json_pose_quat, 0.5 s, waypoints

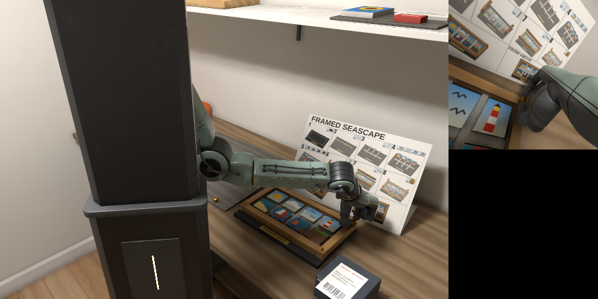R 64 -583 40, 0 0 -100, 49 -87 0, 7, tips 23 37 128, 24 71 131, 8 54 75, -13 52 68. Base. Camera -776 -137 782, 88 -5 -47, -7 -100 -3
{"arm": {"position": [0.064, -0.583, 0.040], "rotation": [0.001, 0.968, 0.251, 0.000], "gripper": 0.007, "thumb": [0.023, 0.037, 0.128], "index": [0.024, 0.071, 0.131], "middle": [0.008, 0.054, 0.075], "ring": [-0.013, 0.052, 0.068]}, "base": [0.000, 0.000, 0.000]}

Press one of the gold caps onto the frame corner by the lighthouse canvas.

{"arm": {"position": [0.096, -0.555, 0.060], "rotation": [0.001, 0.981, 0.192, -0.001], "gripper": 0.017, "thumb": [0.023, 0.031, 0.128], "index": [0.023, 0.080, 0.130], "middle": [0.008, 0.054, 0.083], "ring": [-0.013, 0.049, 0.076]}}
